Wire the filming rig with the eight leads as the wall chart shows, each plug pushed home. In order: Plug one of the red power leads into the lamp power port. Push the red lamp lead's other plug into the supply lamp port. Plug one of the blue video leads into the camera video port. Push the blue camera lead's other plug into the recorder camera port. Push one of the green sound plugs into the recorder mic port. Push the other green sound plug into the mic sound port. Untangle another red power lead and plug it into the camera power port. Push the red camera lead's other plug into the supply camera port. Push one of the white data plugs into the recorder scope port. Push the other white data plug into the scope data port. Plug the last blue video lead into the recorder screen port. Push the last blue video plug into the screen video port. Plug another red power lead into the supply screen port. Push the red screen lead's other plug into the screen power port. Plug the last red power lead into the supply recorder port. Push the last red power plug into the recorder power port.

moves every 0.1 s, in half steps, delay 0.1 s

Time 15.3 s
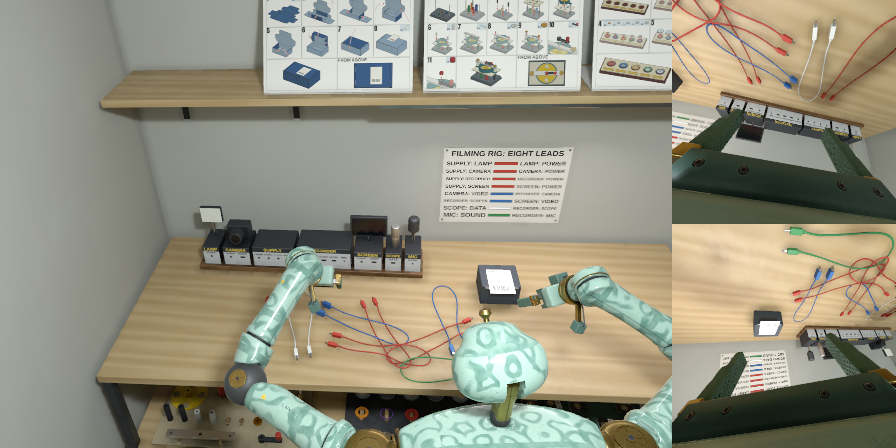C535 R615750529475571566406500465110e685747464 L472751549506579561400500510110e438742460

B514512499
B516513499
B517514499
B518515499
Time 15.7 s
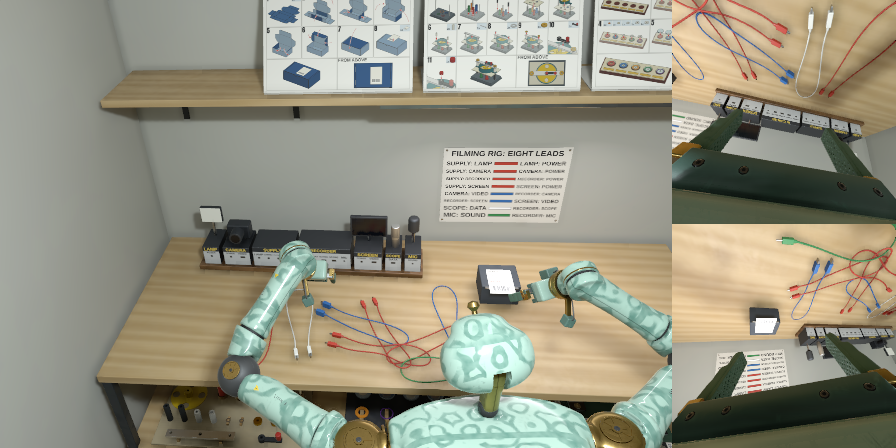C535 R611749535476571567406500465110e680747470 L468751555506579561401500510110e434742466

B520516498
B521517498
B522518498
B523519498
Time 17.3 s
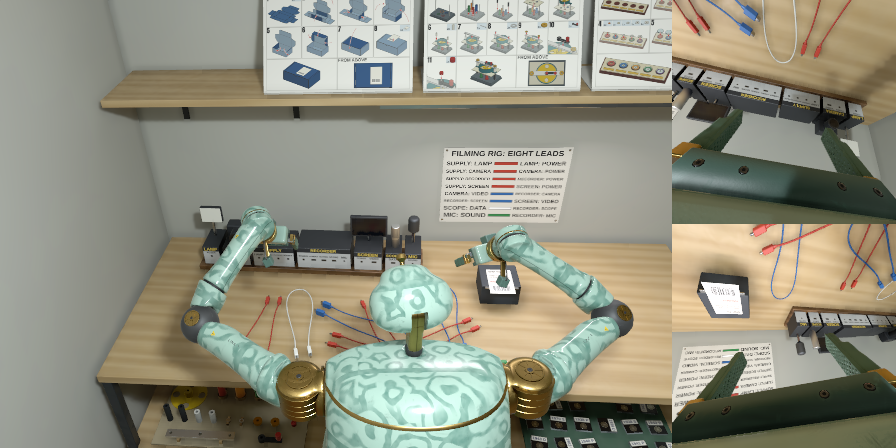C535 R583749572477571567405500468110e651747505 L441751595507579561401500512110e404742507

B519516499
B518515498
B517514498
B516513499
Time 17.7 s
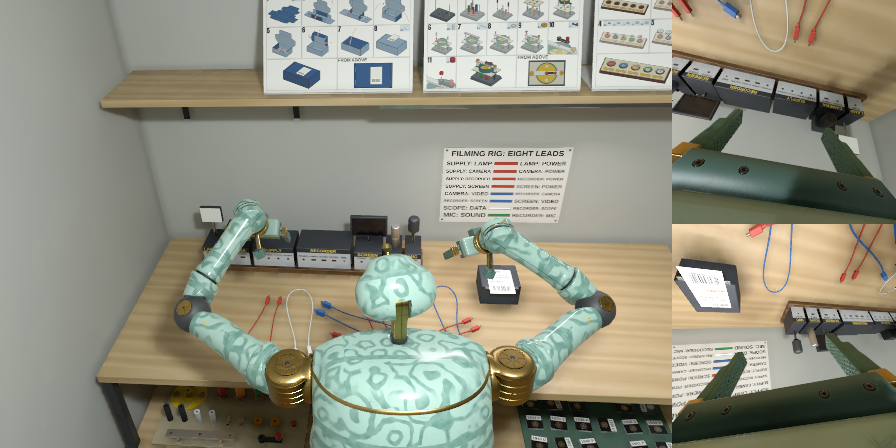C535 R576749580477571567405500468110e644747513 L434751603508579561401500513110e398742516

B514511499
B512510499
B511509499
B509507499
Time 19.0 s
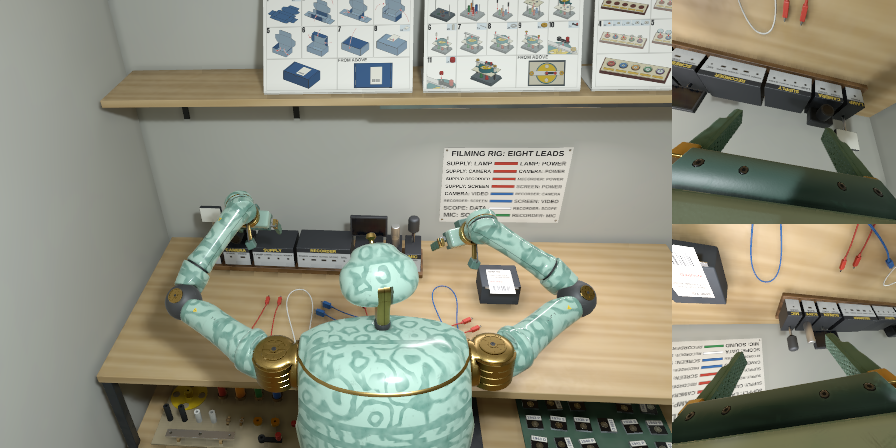C535 R569749590478571567405500468110e637747522 L428751614508579561401500513110e390742526

R499498498500500500460 L517534518497500504460
R500500500500500500460 L527574522497498506460
R502500499500500500470 L527606513495498507460
L509614475500498504500
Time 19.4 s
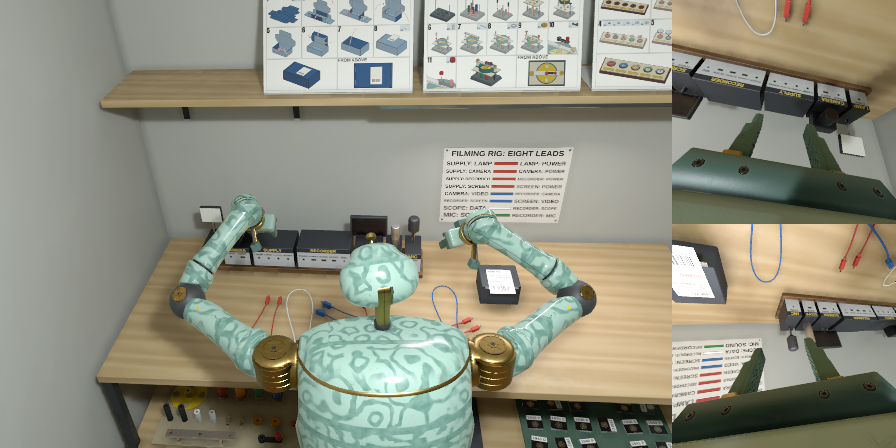C535 R569749590478571567405500468052e637747522 L431759617506580560401497513055e392745529

R499498498 L486606435507498501500
L468602415511498499500
L467600422512498496500
L475604450508498498500
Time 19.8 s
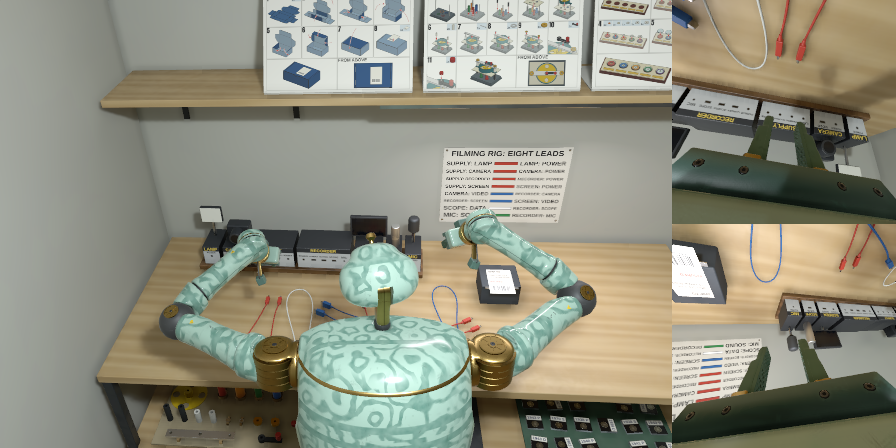C535 R569749589478571567405500468040e637747522 L429783607503578563401495511030e384754517

L485596481504500500500
L494572501502500499500
L498546508
L500518504
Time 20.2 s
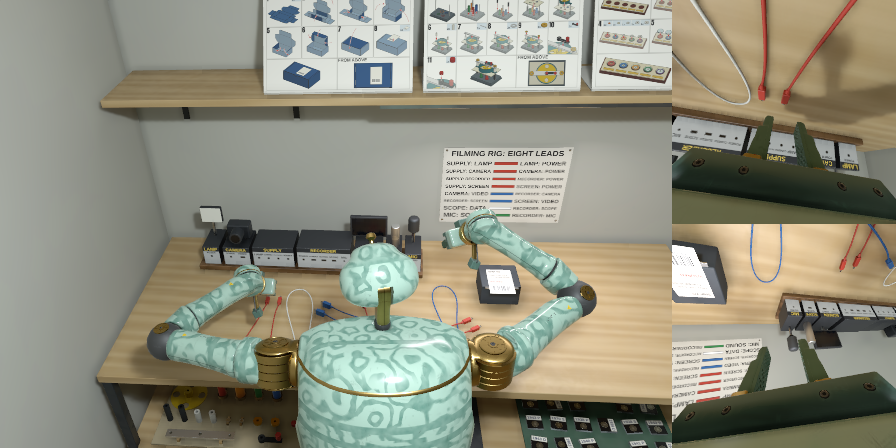C535 R569750590478571567405500468040e637747522 L426802601503575566401496510030e380759507

hold
L500498500
L500498500
hold
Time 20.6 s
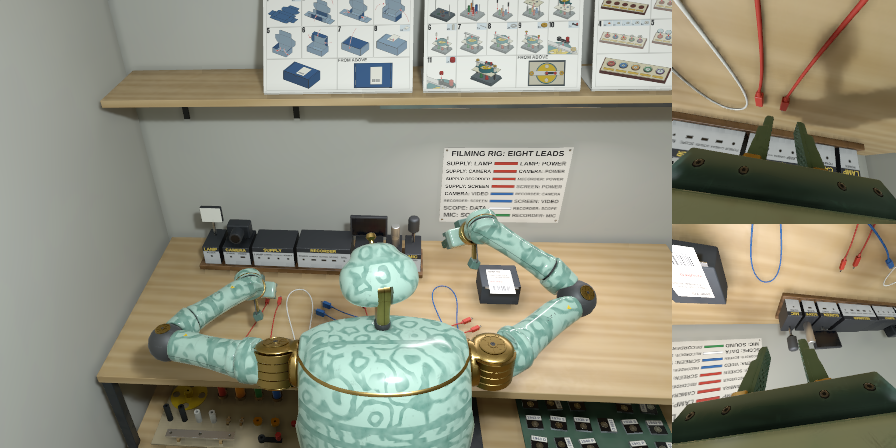C535 R569749589478571567405500468040e637747522 L426805601504575566401496510030e381760508

hold
L500504500
L500512500
L502526504
L503534510502498499500
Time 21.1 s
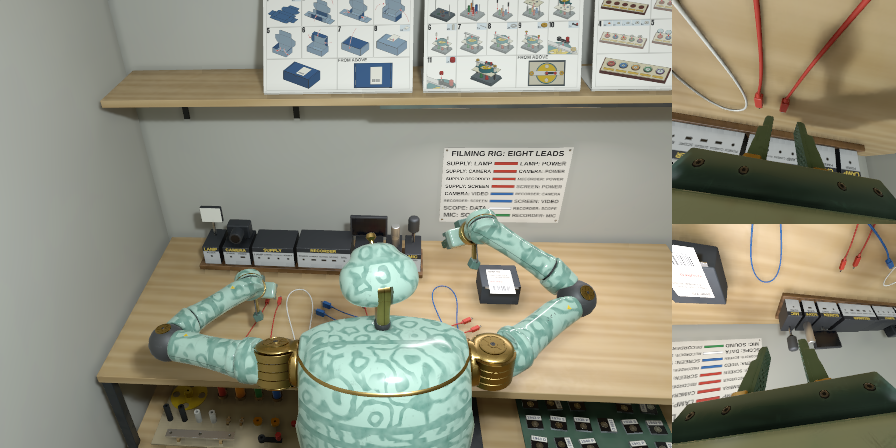C535 R569750590478571567405500468040e637747522 L426806602504575566401496510030e381760508

L502536512e508508514
L503528514
L502516512
L501512506
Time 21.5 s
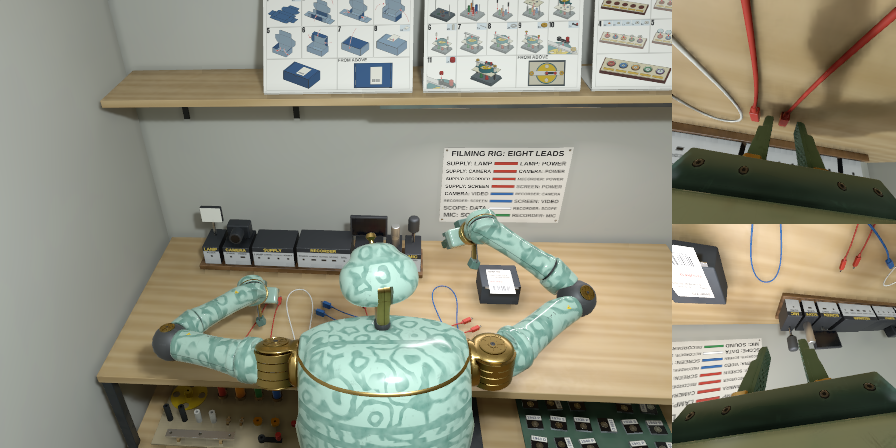C535 R569750590478571567405500468040e637747522 L426813604503575566400496509030e382762511

hold
L500500500
L500500500500500500470
hold
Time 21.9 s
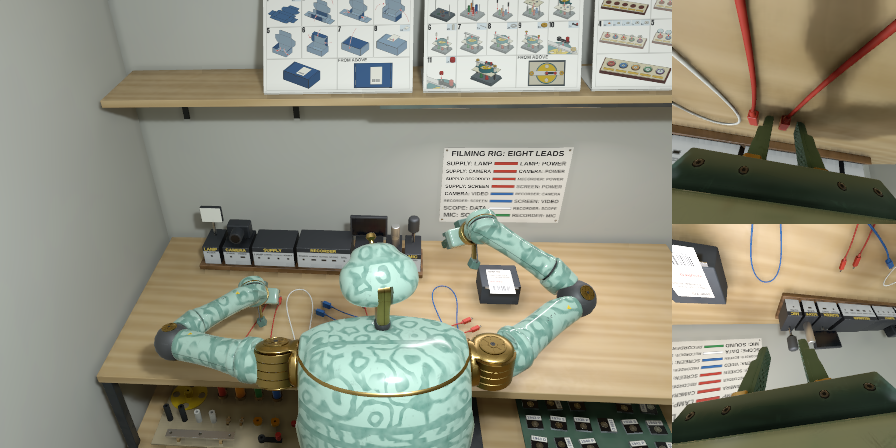C535 R569749589478571567405500468040e637747522 L426815605503575566401496509030e383763511

hold
hold
hold
hold
L496482502499500503500
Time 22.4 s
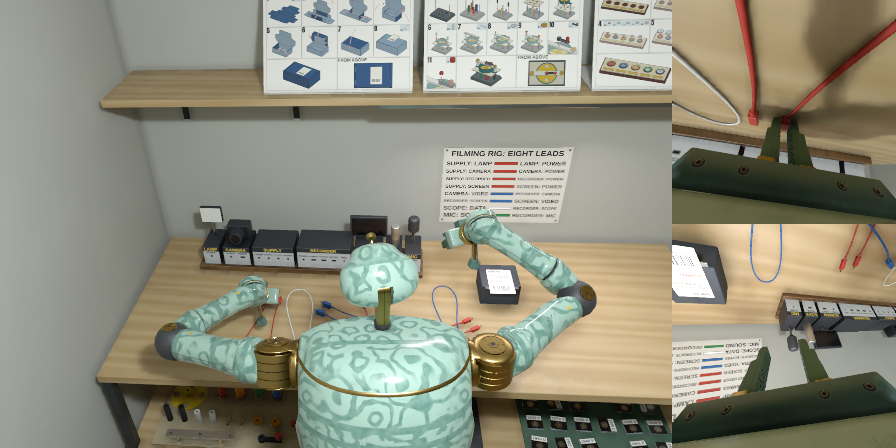C535 R569750589478571567405500468040e637747522 L427815605503575566401496509011e383763512

L488460511498498505500
L464436539500498516500
L441426568499498528500
L431436578499498532500
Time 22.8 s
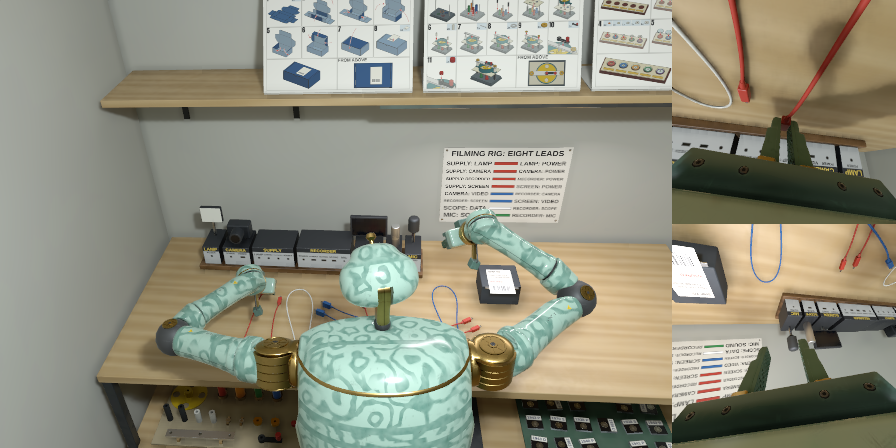C535 R569749589478571567405500468040e637747522 L421805611497575566401488509011e383761514

L431456575499496532500
L448474555501496527500
L468484533502498517500
L483492516502500508500
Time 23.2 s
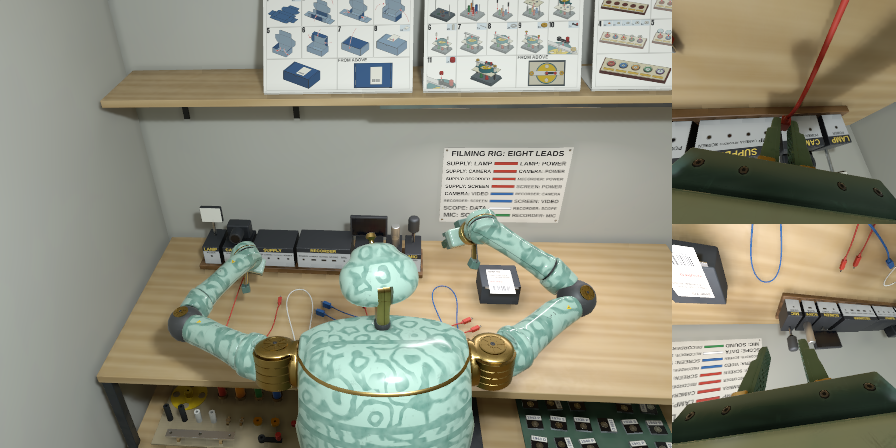C535 R569750590478571567405500468040e637747522 L409797625481574565405469507011e389759524

hold
hold
hold
hold
L482496509500500504500
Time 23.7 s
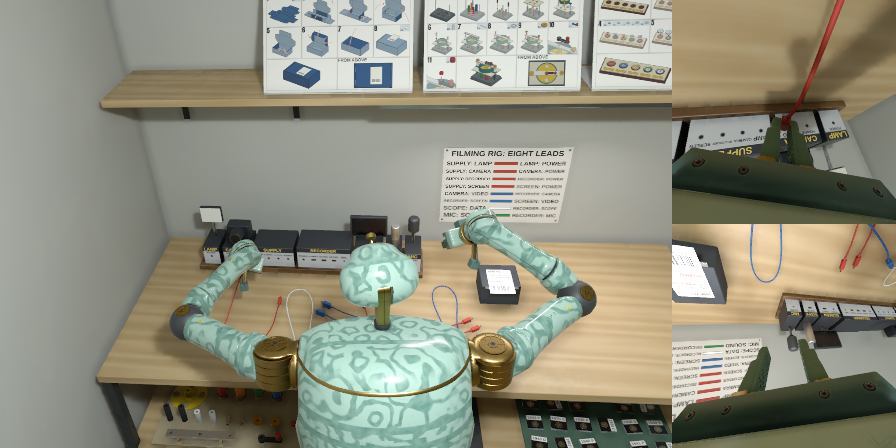C535 R569750590478571567405500468040e637747522 L408797626479573565406467507011e390759525

L460492523499500512500
L421478538501502522500
L386464545505502531500
L363456537508504536500e500484504
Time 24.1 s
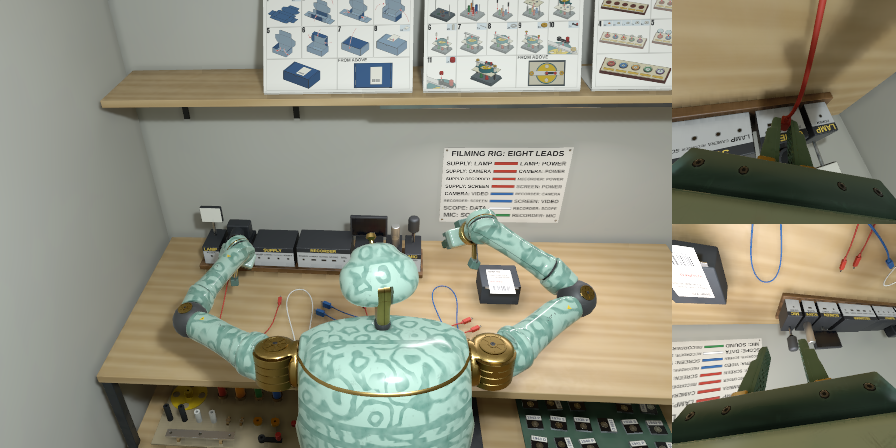C535 R569750590478571567405500468040e637747522 L396794632472570565410456508011e391759527

L367466528510506536500
L411514525509504525500
L461564525505502513500
L493570522
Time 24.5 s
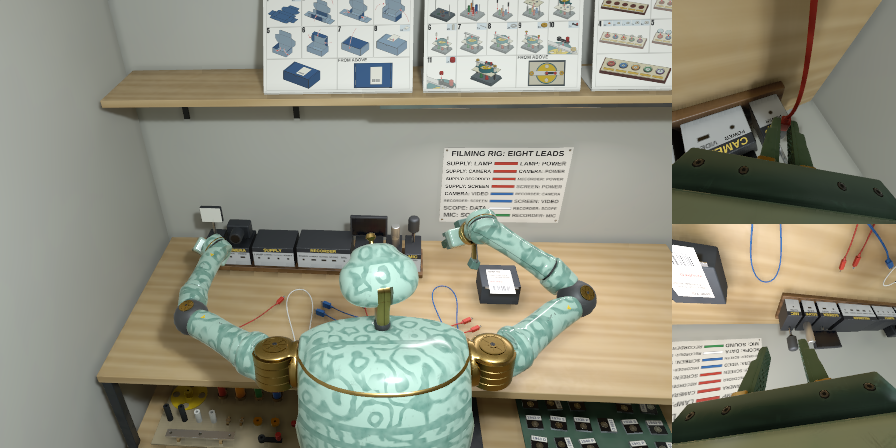C535 R569749589478571567405500468040e637747522 L374793639461561569421439509011e392758528

L499546512
L501520502
hold
hold
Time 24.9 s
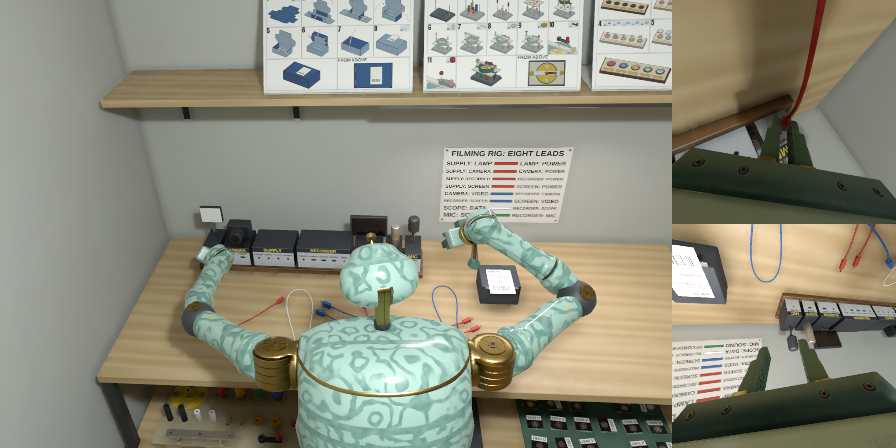C535 R569749589478571567405500468040e637747522 L373802641460560570422438508011e395763531

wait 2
L502498504502502499500
L502498508
L503498514500502500500
L505498518
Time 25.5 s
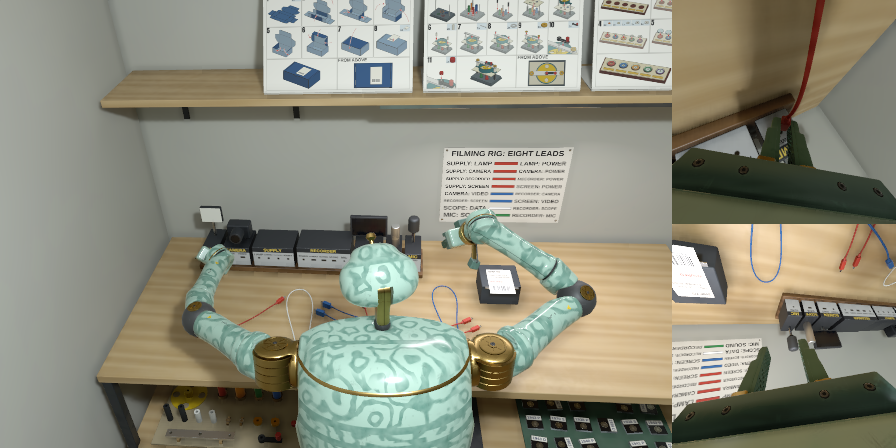C535 R569750590478571567405500468040e637747522 L373802642461559570422438509011e396763532

L504498516
L501498511
hold
hold
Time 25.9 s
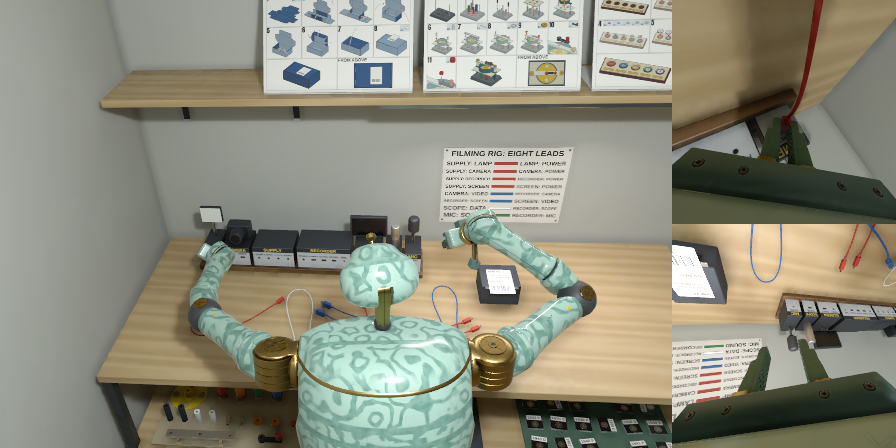C535 R569749589478571567405500468040e637747522 L374802645461560570422438509011e399763535

hold
L499500503
L500500509
L503500514
L502500517
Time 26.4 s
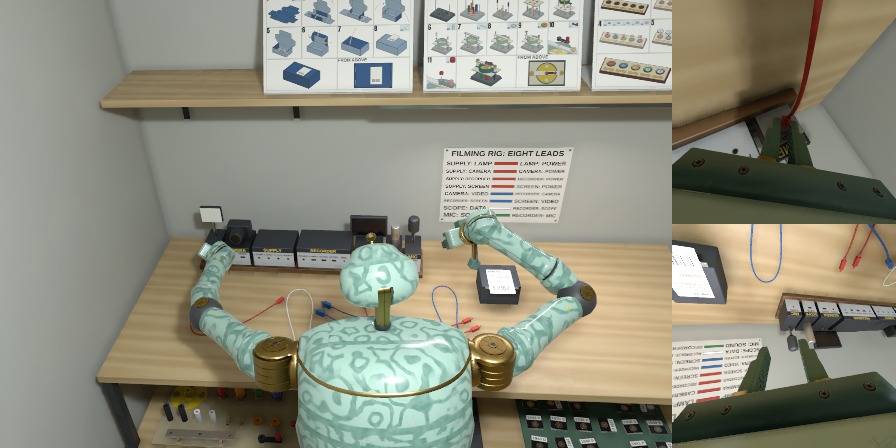C535 R569749589478571567405500468040e637747522 L374802645461560570422438509011e400763535

L501502515
hold
hold
L502500508
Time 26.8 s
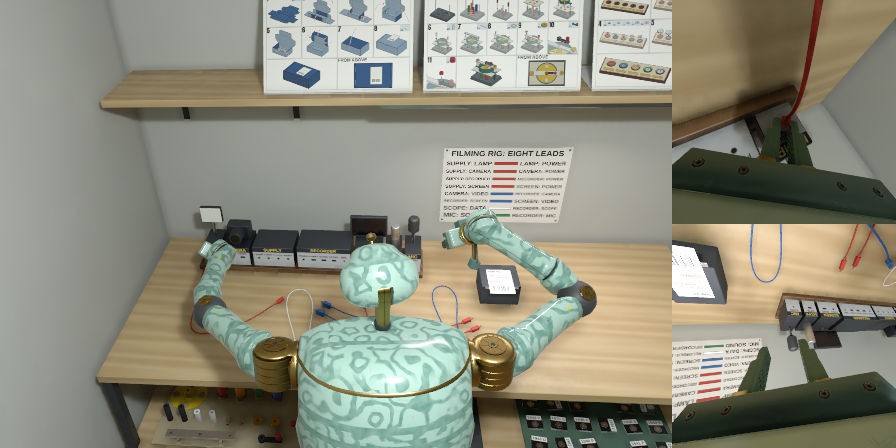C535 R569749589478571567405500468040e637747522 L374802647461560570422438509011e402763537

L501500511
L502500512
hold
hold
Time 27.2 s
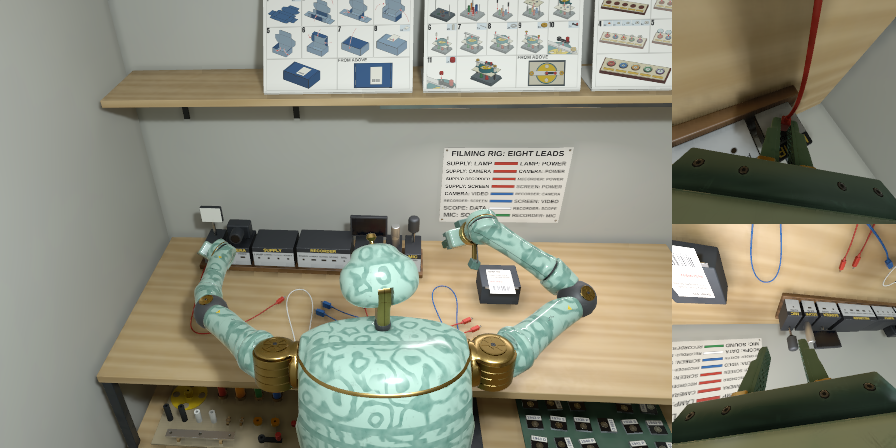C535 R569749589478570567405500468040e637747522 L374802647461560569422438510011e403763538

L500502500
hold
hold
hold
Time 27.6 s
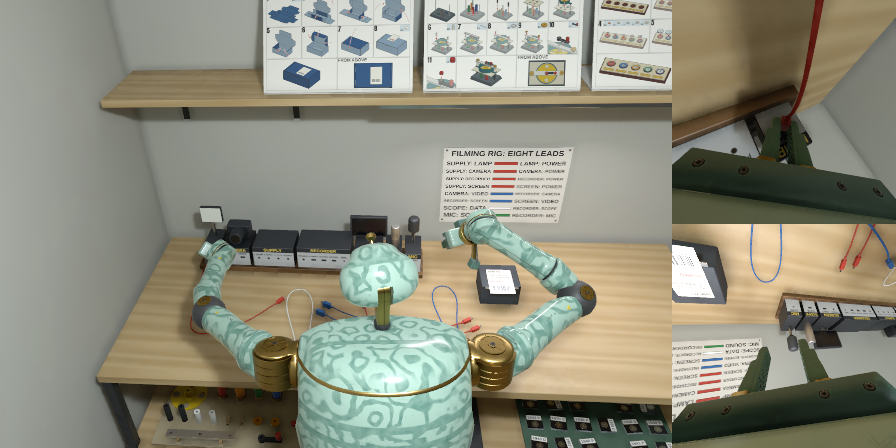C535 R569749590478571567405500468040e637747522 L374802647461559570422438509011e401763537

hold
L502500499
L501500497
hold
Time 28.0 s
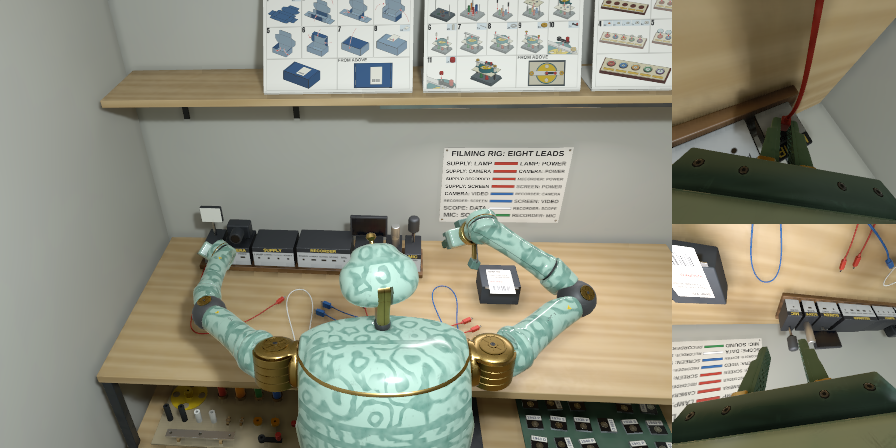C535 R569750589478571567405500468040e637747522 L374802647461559570422438509011e401763537

hold
hold
L502500499
hold
hold
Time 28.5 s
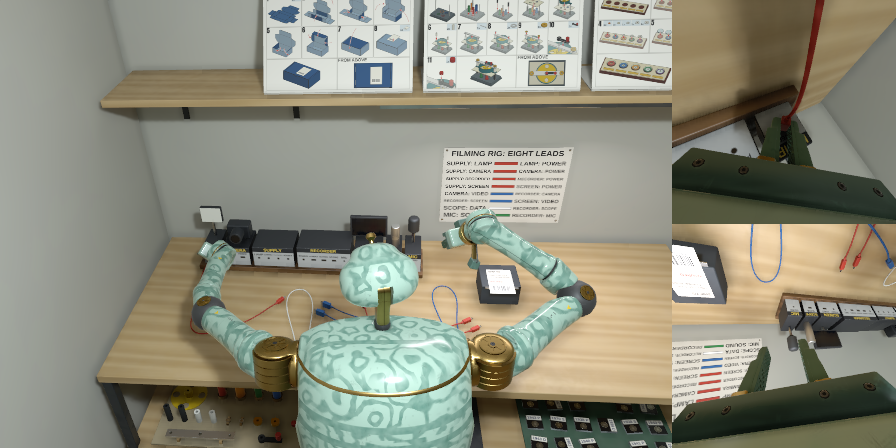C535 R569749590478571567405500468040e637747522 L374802647461559571422438509011e401763537

L500500500500500500510
L500500500500500500507
hold
hold
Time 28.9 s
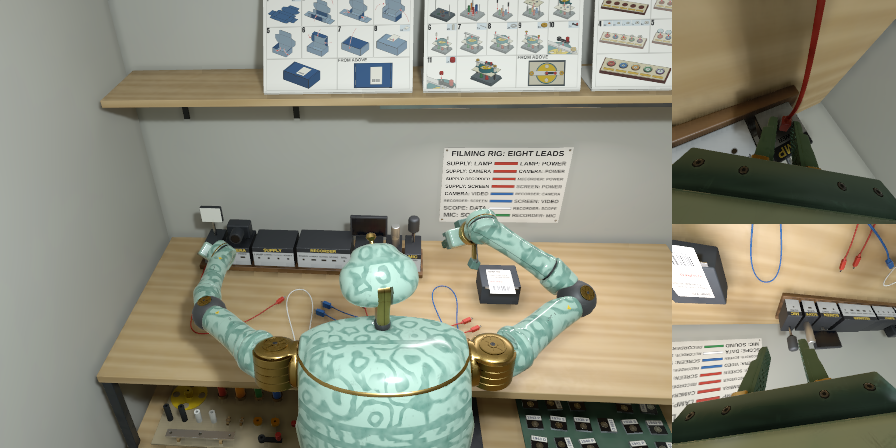C535 R569750590478571567405500468040e637747522 L374802647461559570422438509018e402763537

L503496496
L509488486
L516478471499502498500
L539464450495504496500
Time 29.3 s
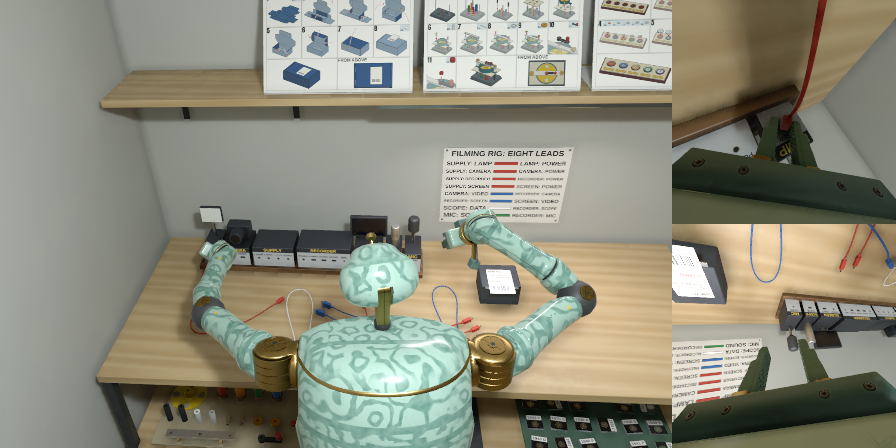C535 R569750590478571567405500468040e637747522 L375801646461559570422438509018e400763536

L567458435488506490500
L598474441477514483500
L619498452466522475512
L627512453462526471500e505482509
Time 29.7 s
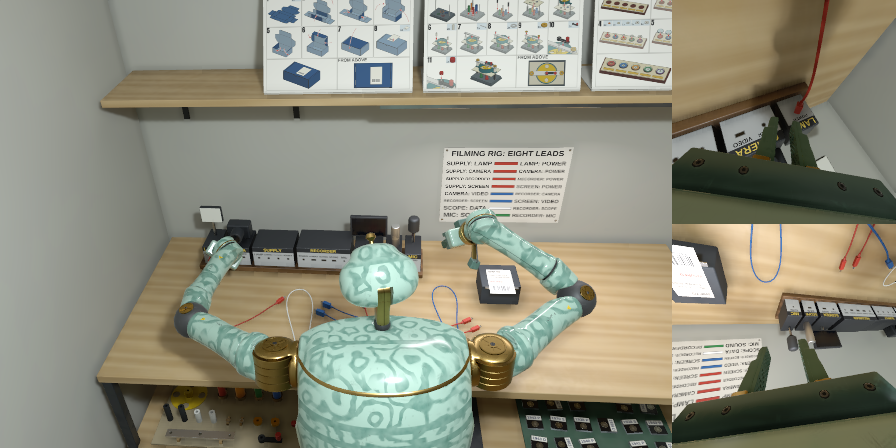C535 R569749589478571567405500468040e637747522 L388794635469567567419445518018e392760527

L625510442465528469500
L614494425470528469500
L605480412473530467500
L599480406473530467500
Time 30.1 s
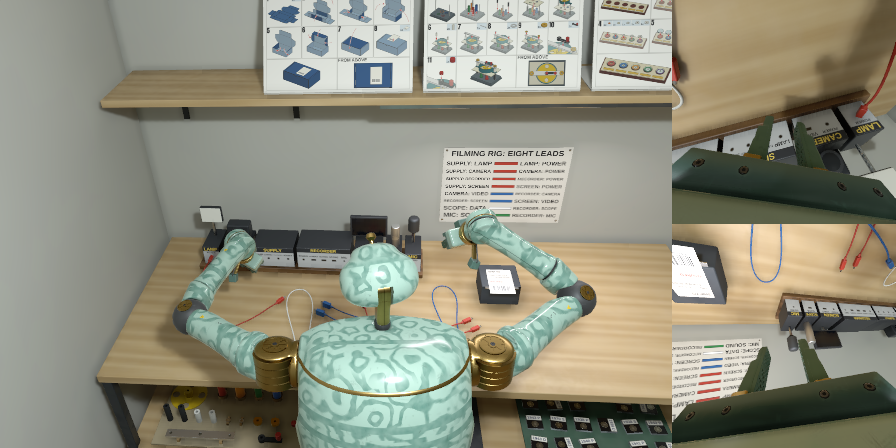C535 R569750590478571567405500468040e637747522 L414796623497585552415470544030e391757527

L594494409476528468500
L579526435481522476500
L555556466487516484500
L533558489493508490500
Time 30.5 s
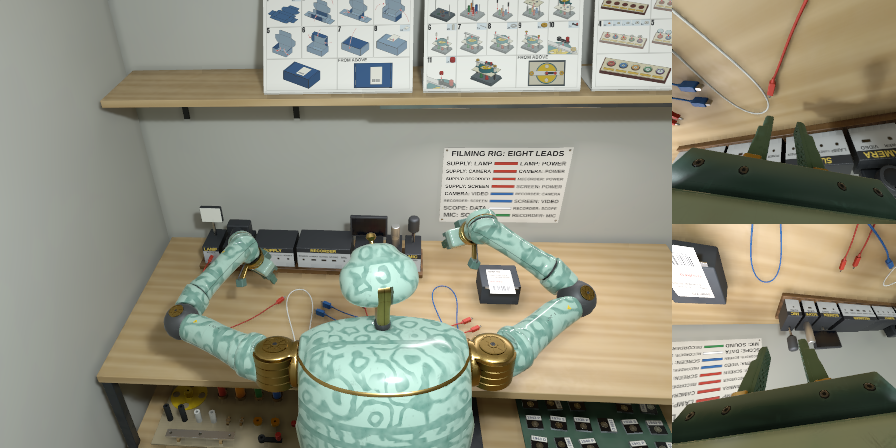C535 R569749589478571567405500468040e637747522 L432796606523590536422495562030e388756522

L515540499
L504518500
L502504499
hold
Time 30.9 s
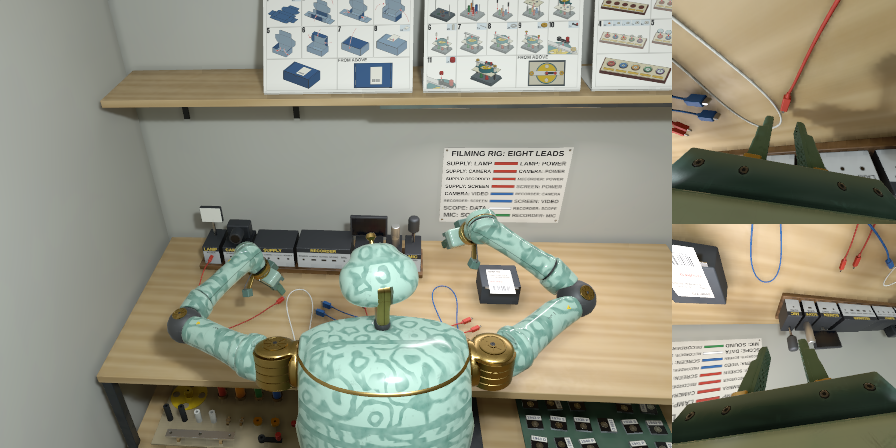C535 R569749590478571567405500468040e637747522 L437805605528590533424500565030e389760523

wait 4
R501498497
hold
hold
R499498498
hold
L499500498500500500492
L498504496
L497512495498502501500
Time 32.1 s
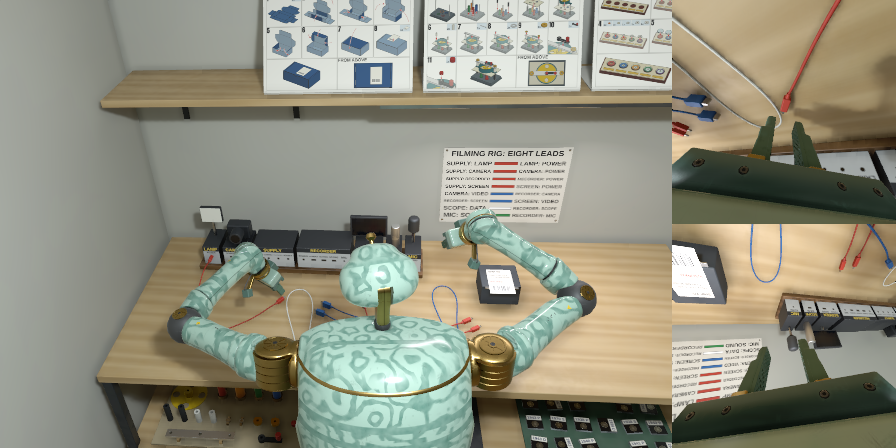C535 R569749589478571567405500468040e637747522 L437805605528590533424500565022e389760523

L497526495
L498536496
L502538499
L504532500
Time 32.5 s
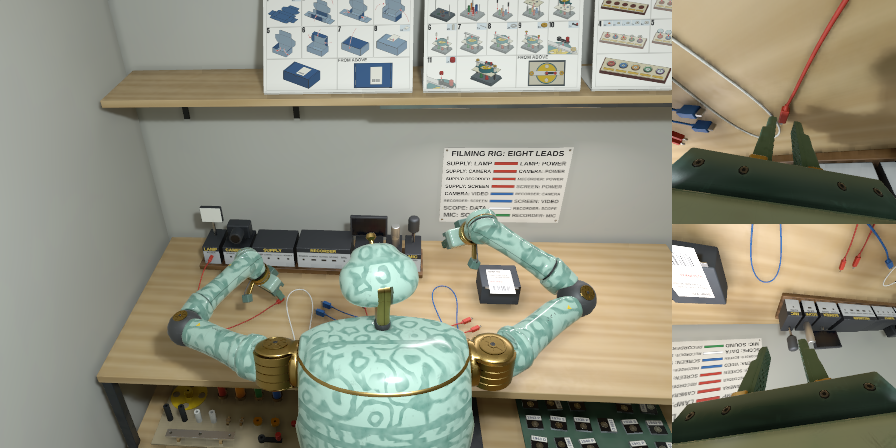C535 R569749589478571567405500468040e637747522 L436811604528591531424500565022e389762522

L504522503
L504514503
hold
hold
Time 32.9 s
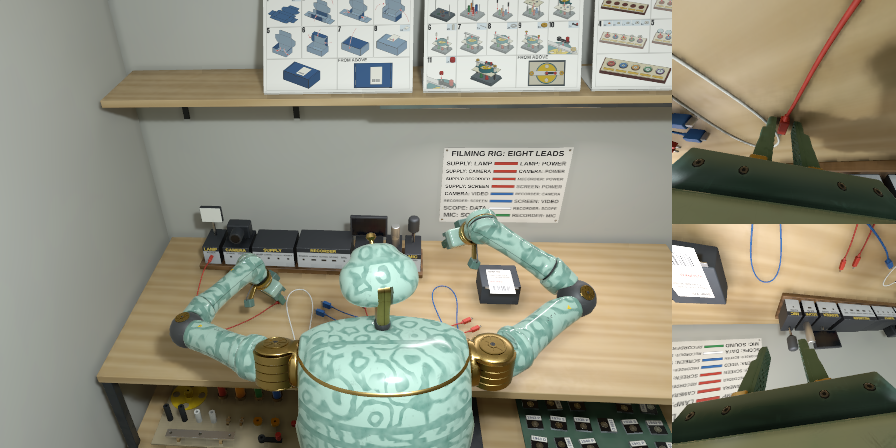C535 R569749589478571567405500468040e637747522 L437815604528591532424500566022e389764523

hold
L500502500500500500478
hold
hold
hold
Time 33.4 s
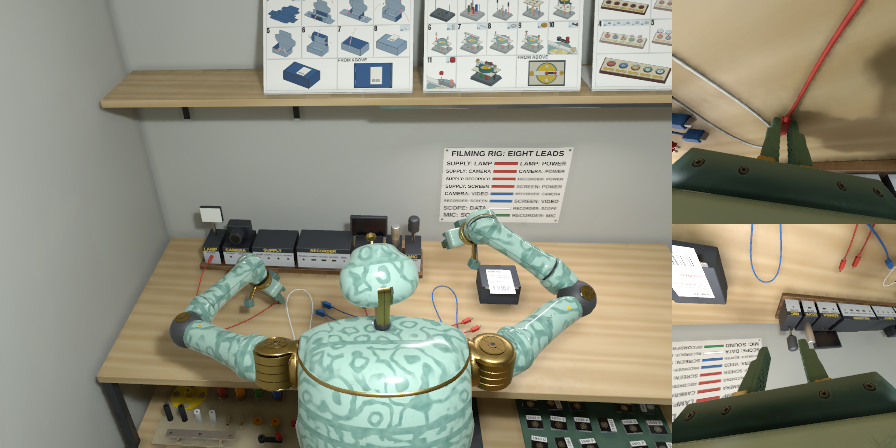C535 R569749589478571567405500468040e637747522 L437815604527591532424500565011e389764523

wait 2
L502490499
L499476503500498500500
L491452516500490500500e503476510
L481440528500484500500
L474448541499478503500
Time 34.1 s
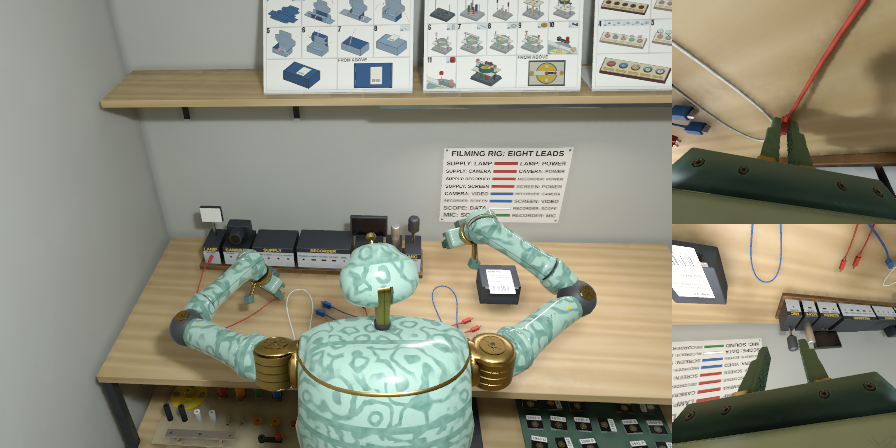C535 R569749589478571567405500468040e637747522 L436811606527591532423500563011e390762524

L472470545500474504500
L477484537500478504500
L485492522501486502500
L491496509
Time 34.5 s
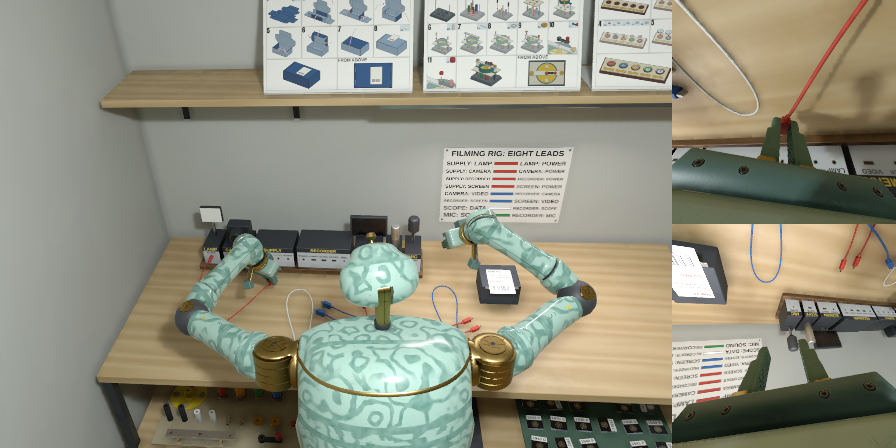C535 R569749589478571567405500468040e637747522 L431803615519591536413499550011e393759529

L497498504
hold
hold
hold
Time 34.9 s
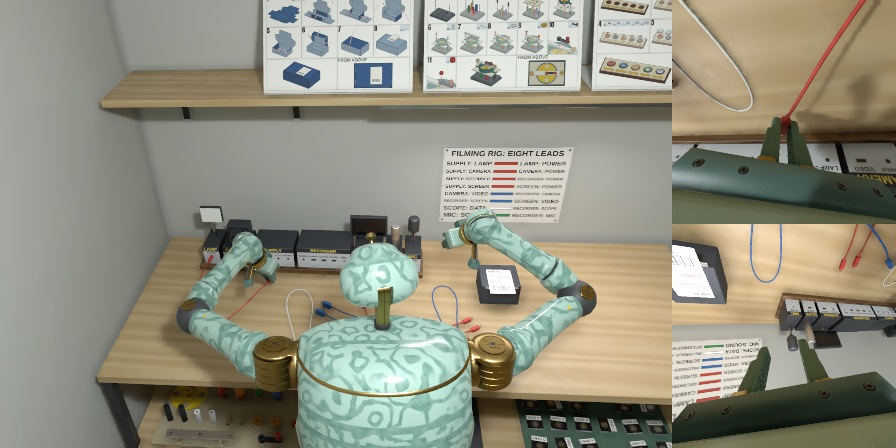C535 R569749589478571567405500468040e637747522 L430803616518591537412498547011e393759529

L491490509501492502500
L477480521501484502500
L462456539502472504500
L446438552505460504500
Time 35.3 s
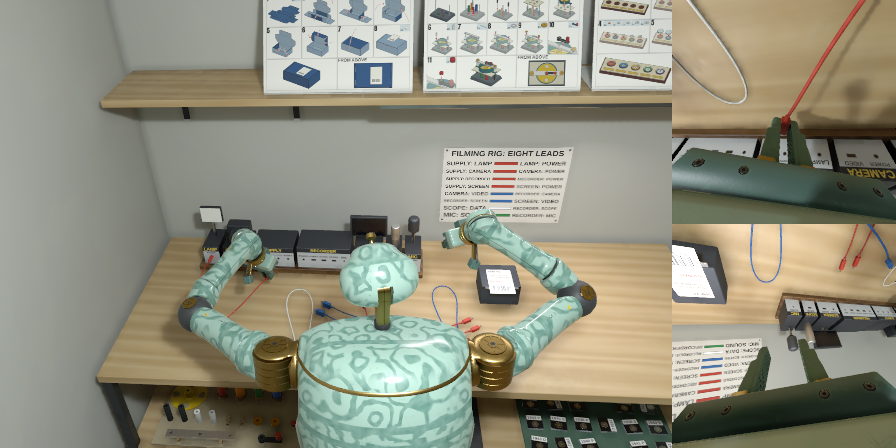C535 R569749589478571567405500468040e637747522 L427800619514591538409498540011e394758530

L444446562506456506500
L451476560506460506500
L471522547503474505500
L489554531
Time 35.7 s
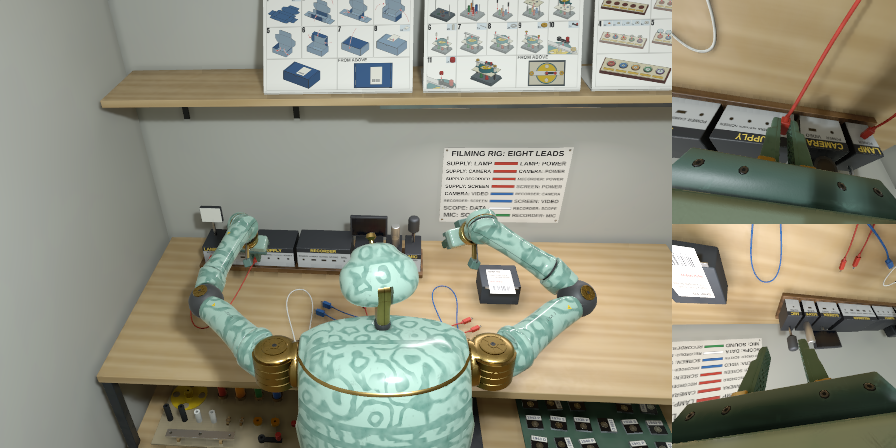C535 R569749589478571567405500468040e637747522 L416792632500590543401494512011e401753537

L500556516
L500538509
L501516502
L500504500
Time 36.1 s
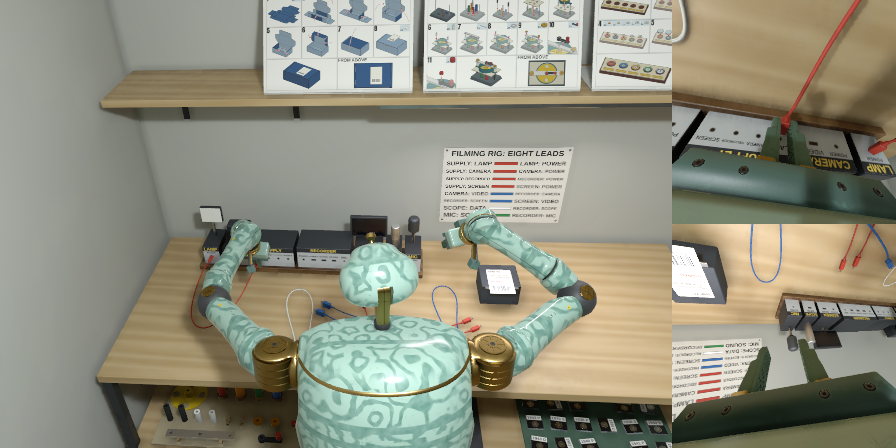C535 R569749589478571567405500468040e637747522 L415802635498590543401493511011e405757541

hold
hold
hold
L499498503
L498498508502502499500
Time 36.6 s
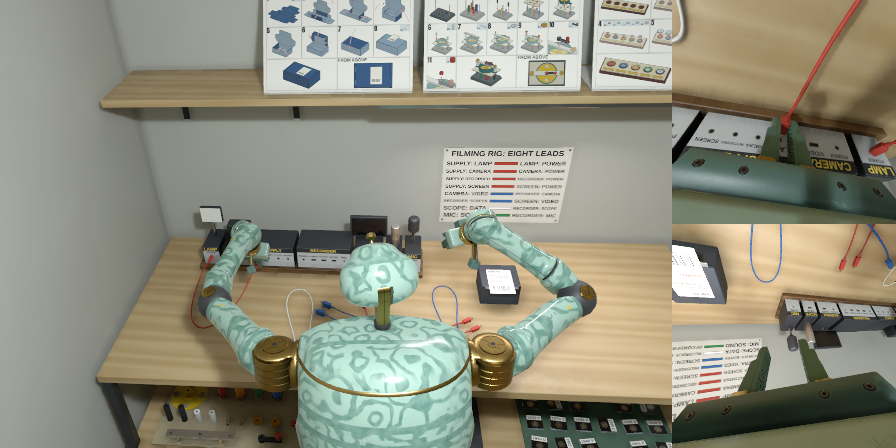C535 R569749589478571567405500468040e637747522 L415803635498590543401492511011e405757541

L500498516
L501498520
L502498517
L502498512
